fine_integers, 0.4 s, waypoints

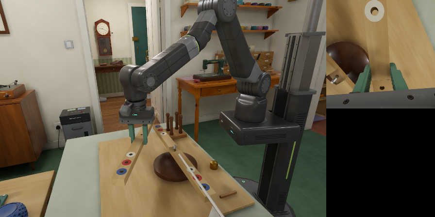R 613 266 147, 0 0 -100, 98 -22 0, 33. Base. Camera 569 852 470, -7 -94 -33, -100 8 -3
61314,26585,14691,-24512,-19577,-8,3343,0,0,0

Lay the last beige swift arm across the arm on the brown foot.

57046,26447,15719,-28266,-13747,9,13,12,7,2
